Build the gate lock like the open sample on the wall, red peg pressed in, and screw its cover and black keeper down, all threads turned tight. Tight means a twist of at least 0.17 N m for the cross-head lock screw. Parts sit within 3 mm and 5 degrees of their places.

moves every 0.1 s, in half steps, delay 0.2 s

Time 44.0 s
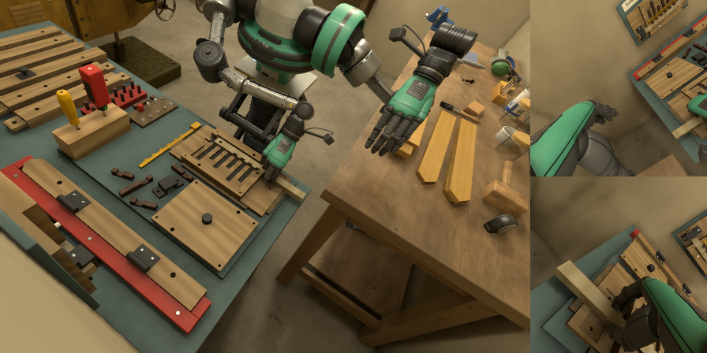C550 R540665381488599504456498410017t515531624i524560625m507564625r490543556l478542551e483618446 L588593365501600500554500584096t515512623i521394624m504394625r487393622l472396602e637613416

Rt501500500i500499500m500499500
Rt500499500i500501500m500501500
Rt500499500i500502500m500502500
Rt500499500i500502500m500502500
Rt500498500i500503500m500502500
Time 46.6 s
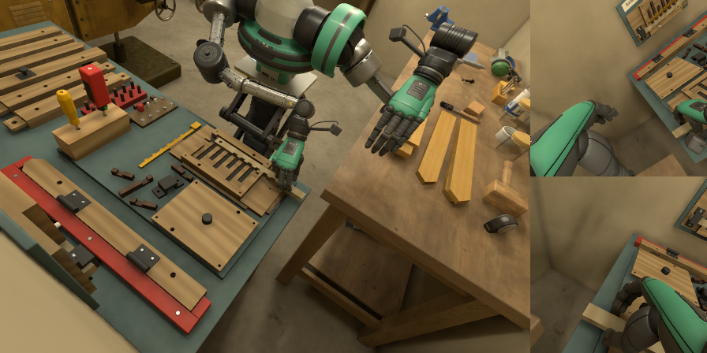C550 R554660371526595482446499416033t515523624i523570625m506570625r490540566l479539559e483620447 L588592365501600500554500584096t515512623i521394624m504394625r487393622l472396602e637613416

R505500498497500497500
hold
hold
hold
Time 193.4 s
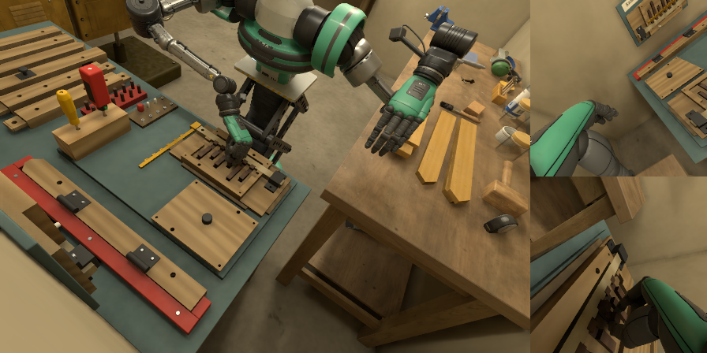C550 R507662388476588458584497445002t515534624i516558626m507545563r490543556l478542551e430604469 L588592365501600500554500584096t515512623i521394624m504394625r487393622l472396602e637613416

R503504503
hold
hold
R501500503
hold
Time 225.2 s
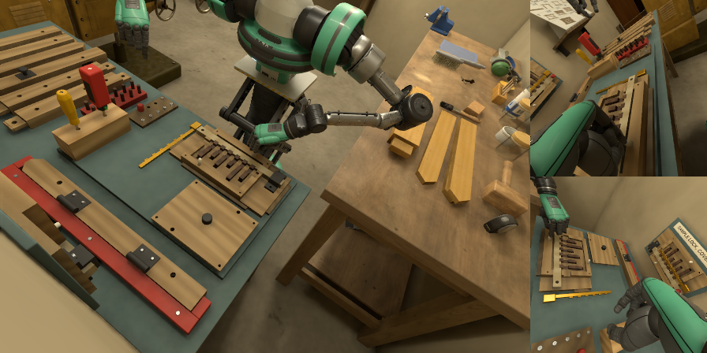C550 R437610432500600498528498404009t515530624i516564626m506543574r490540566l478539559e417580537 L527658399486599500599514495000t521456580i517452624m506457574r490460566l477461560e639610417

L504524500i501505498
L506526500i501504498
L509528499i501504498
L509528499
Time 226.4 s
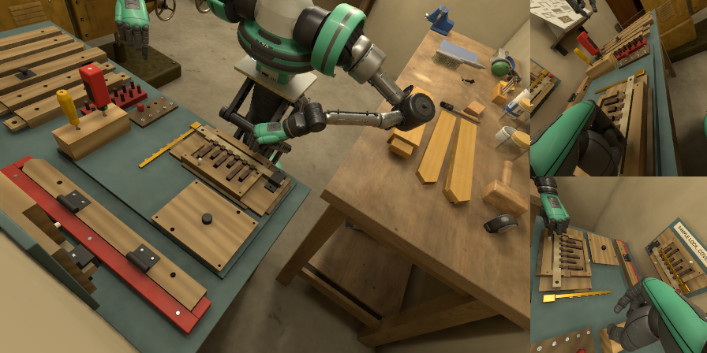C550 R438610432500600499528499404009t515530624i516564626m506543574r490540566l478539559e417580536 L527656400488599500599512494000t521456580i518456623m506457574r490460566l477461560e638608415

Li499497501
hold
hold
L501502498
L499506497501498503500i500499500
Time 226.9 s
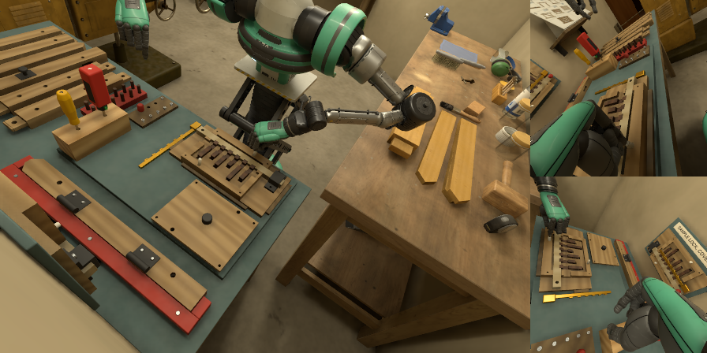C550 R438610432500600499528499404009t515530624i516564626m506543574r490540566l478539559e417580537 L527656400488599501599512494000t521456580i517453624m506457574r490460566l477461560e638608415

L499510497
L498510499
L497508501
L496508500
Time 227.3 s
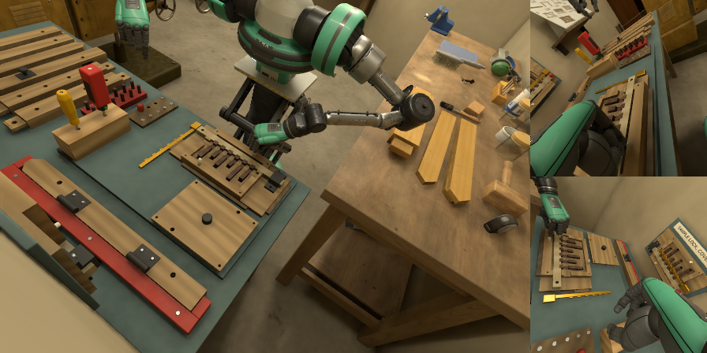C550 R438610432500600499528499404009t515530624i516564626m506543574r490540566l478539559e417580537 L527658399487599501599513495000t521456580i518454624m506457574r490460566l477461560e638609415

L496508498
L498510499i499497501
hold
hold
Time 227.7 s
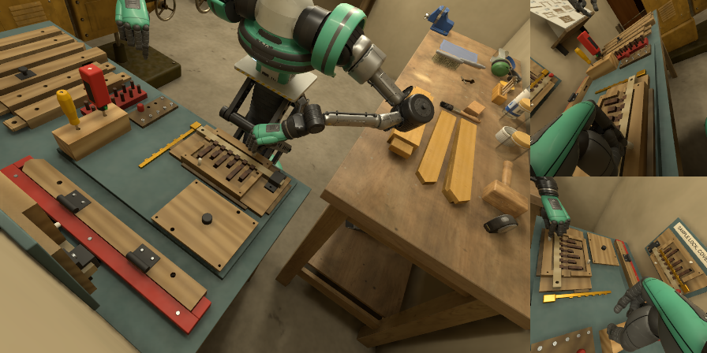C550 R438610432500600498528498404009t515530624i516564626m506543574r490540566l478539559e417580537 L526658399487599501599513495000t521456580i518456623m506457574r490460566l477461560e638609414

hold
L498508499i499495502
L496508500
L496510500i499494502
L498510499i498491503
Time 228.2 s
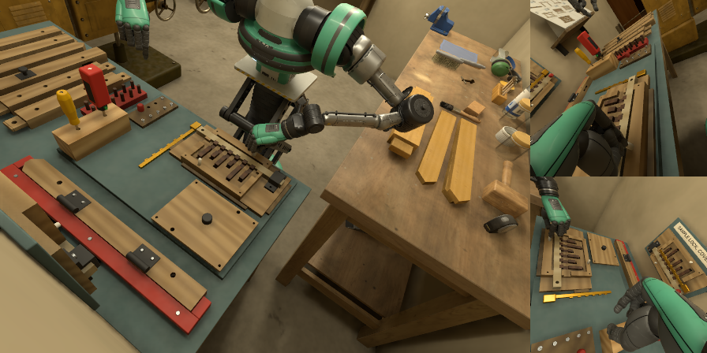C550 R438610432500600499528499404009t515530624i516564626m506543574r490540566l478539559e417580537 L525658399487599501599513495000t521456580i518458623m506457574r490460566l477461560e637610414

Li498489504
L500510500i498488504
Li498488504
Li498489503
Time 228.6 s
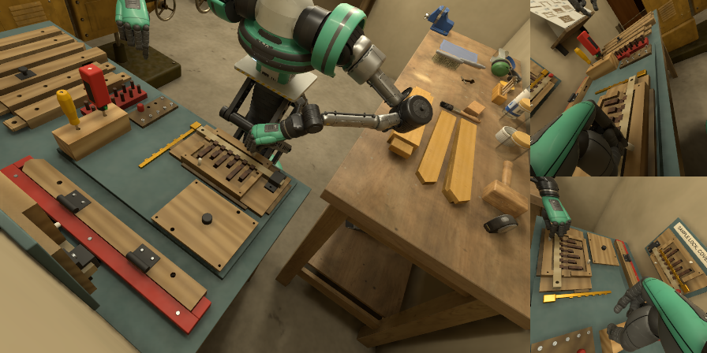C550 R438610432500600498528498404009t515530624i516564626m506543574r490540566l478539559e417580537 L525658399487599501599513495000t521456580i518455623m506457574r490460566l477461560e637610414

Li498489503
Li498489503
hold
L502508501i498489503
L504508500
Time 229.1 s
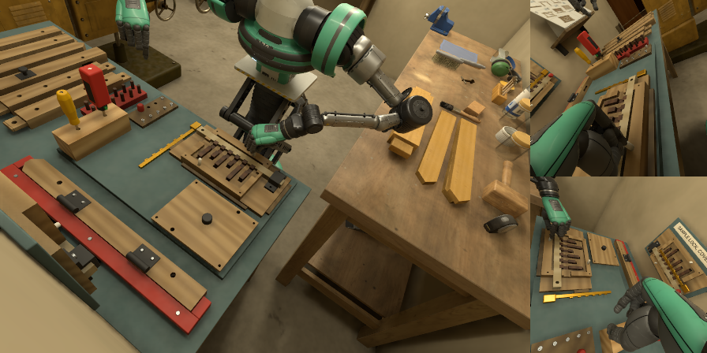C550 R438610432500600498528499404009t515530624i516564626m506543574r490540566l478539559e417580537 L525659399487599501599513495000t521456580i517454624m506457574r490460566l477461560e637610414

Li498489503
L502510501
Li499492502
hold
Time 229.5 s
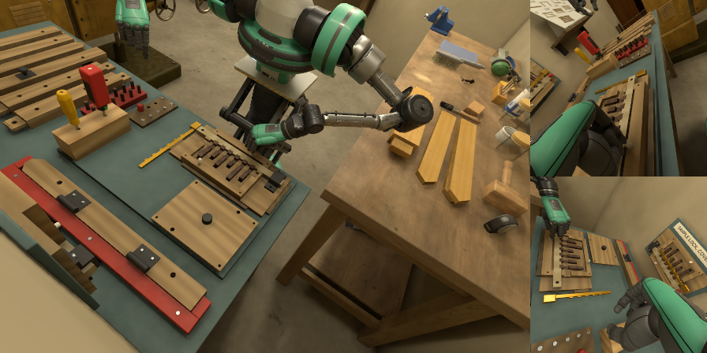C550 R438610432500600498528498404009t515530624i516564626m506543574r490540566l478539559e417580537 L526659399487599501599513495000t521456580i517450625m506457574r490460566l477461560e637609414

Li499492502
Li499493502
hold
hold
Li499496501
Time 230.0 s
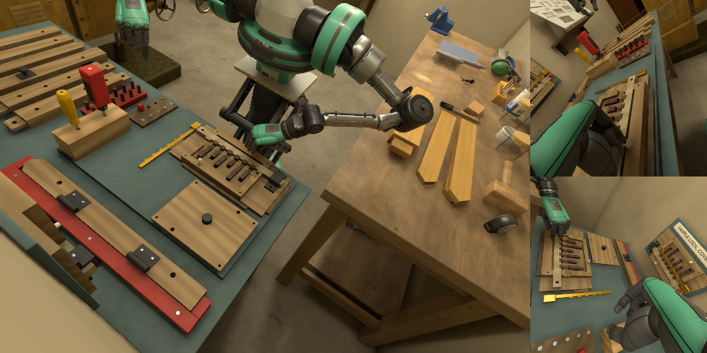C550 R438610432500600499528499404009t515530624i516564626m506543574r490540566l478539559e417580537 L526659399486599501599514495000t521456580i517448626m506457574r490460566l477461560e637610414

L503500499i499500500
L504500500i501507498
L506500502i501508498
Li501505499
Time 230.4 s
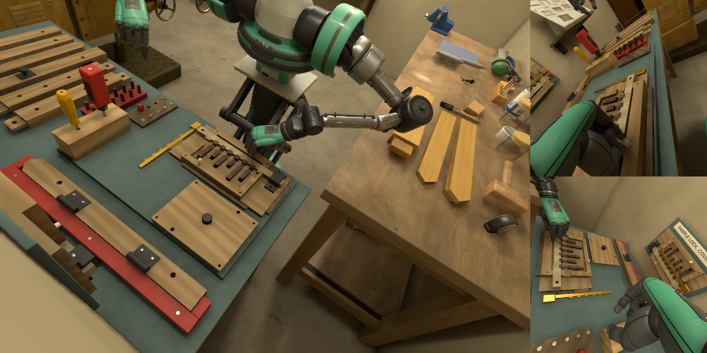C550 R438610432500600499528499404009t515530624i516564626m506543574r490540566l478539559e417580537 L526660399487599501599513495000t521456580i516442627m506457574r490460566l477461560e638610414

L504502502i501507498
Li501508498
Li501509498
Li502510497
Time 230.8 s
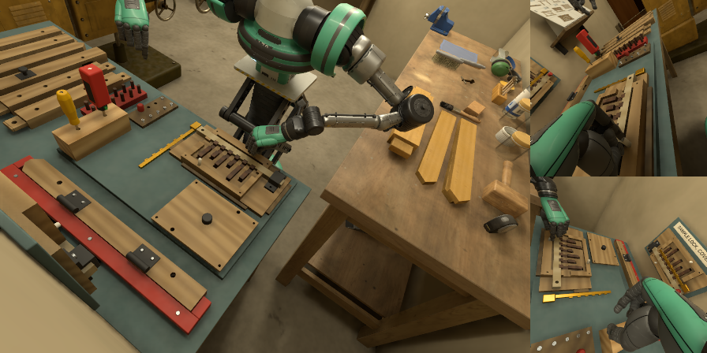C550 R437610432500600499528499404009t515530624i516564626m506543574r490540566l478539559e417580537 L526660399487599501599513495000t521456580i516442627m506457574r490460566l477461560e638609415

Li502511497
Li502512497
Li502513496
Li502513496
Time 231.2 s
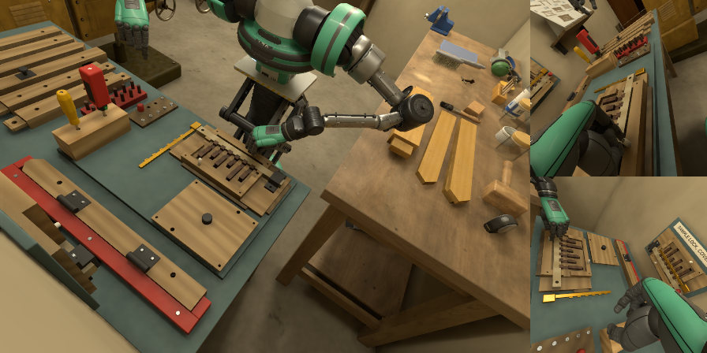C550 R437610432500600499528499404009t515530624i516564626m506543574r490540566l478539559e417580537 L526660399487599501599513495000t521456580i516446626m506457574r490460566l477461560e638609415

Li502515495
Li502515495
L504500500i503515494
L506488500i503515494
L506472502
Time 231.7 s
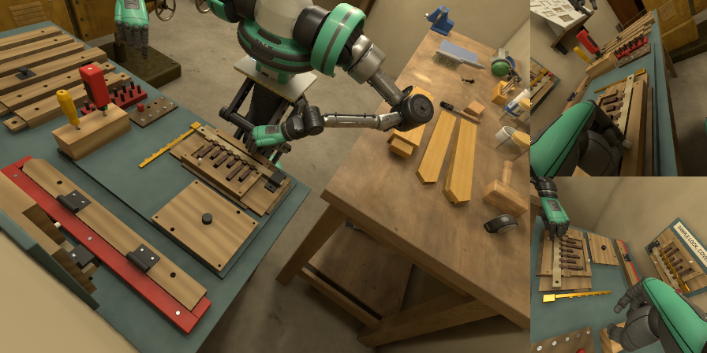C550 R437610432500600499528499404009t515530624i516564626m506543574r490540566l478539559e417580537 L526660399486599501599514495000t521456580i517450625m506457574r490460566l477461560e638609415

L507470503
L504474502i500503499
L500484500i500498501
hold
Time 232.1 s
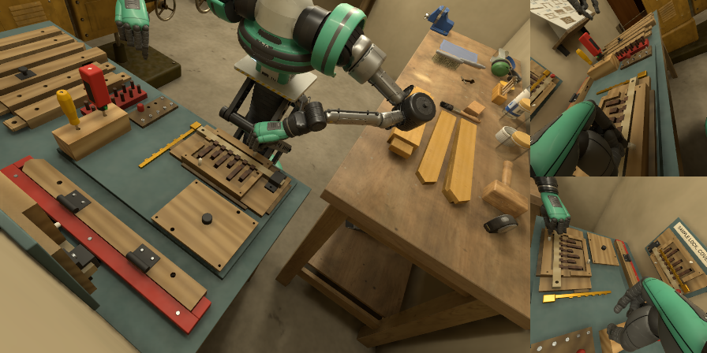C550 R438610432500600499529499404009t515530624i516564626m506543574r490540566l478539559e418580536 L527655400487599501599513495000t521457581i518459622m506457574r490460566l477461560e639608415

Li500498501
Li499498501
Li499498501
L500504500498500499500i499498501
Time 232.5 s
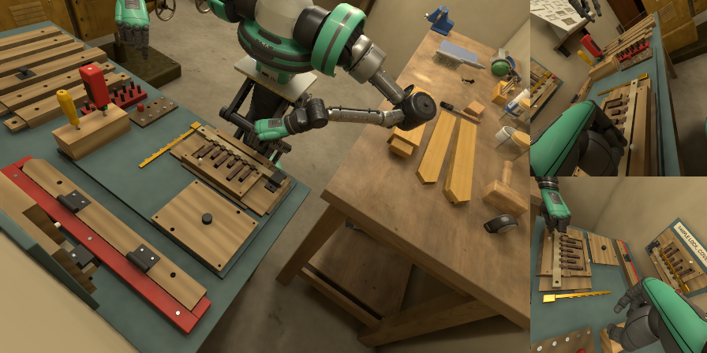C550 R438610432500600499528499404009t515530624i516564626m506543574r490540566l478539559e417580537 L527653399487599501599513495000t521456580i518455624m506457574r490460566l477461560e638607414

L500508500i500498501
L502510501
L502510501
L502510501
L502510501
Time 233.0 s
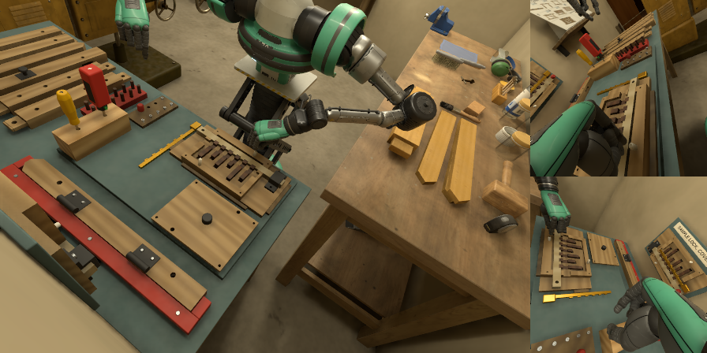C550 R438610432500600499528499404009t515530624i516564626m506543574r490540566l478539559e417580537 L527655399487599500599513495000t521456580i518452624m506457574r490460566l477461560e638608415

L502510501
L500510500
L497510501
L497508501
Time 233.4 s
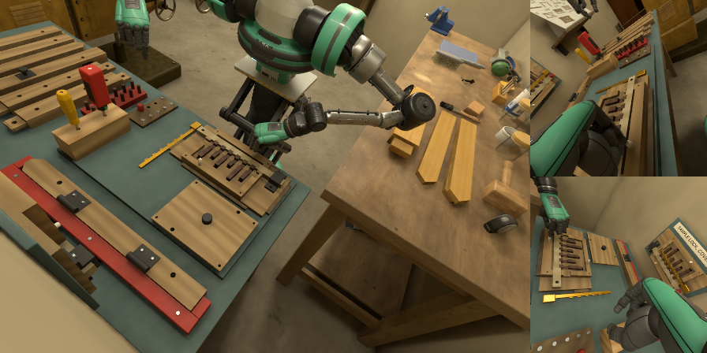C550 R438610432500600499528499404009t515530624i516564626m506543574r490540566l478539559e417580537 L527658400487599500599513495000t521456580i518452625m506457574r490460566l477461560e638608415

L497510501
L497512501
L498512499
Li499497501
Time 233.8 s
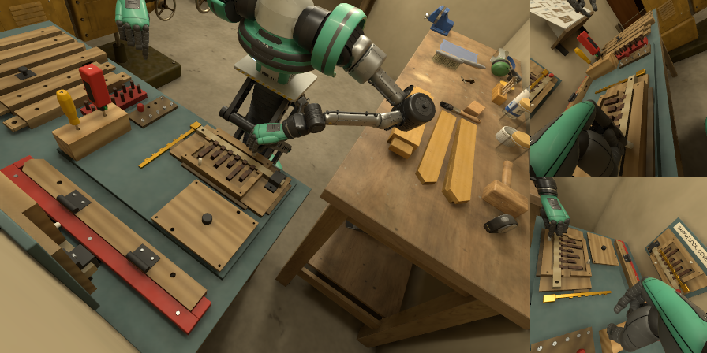C550 R438610432500600498528498404009t515530624i516564626m506543574r490540566l478539559e417580537 L526658400487599500599513495000t521456580i518455624m506457574r490460566l477461560e638608414

Li499496501
Li499495502
Li499496502
hold
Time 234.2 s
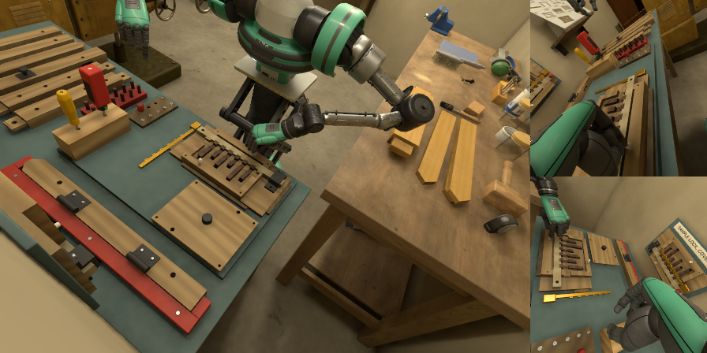C550 R438610432500600498528498404009t515530624i516564626m506543574r490540566l478539559e417580537 L526658400487599500599513495000t521456580i518456623m506457574r490460566l477461560e638609414

L503510499i498493502
L501510498
L496512498
L496514498
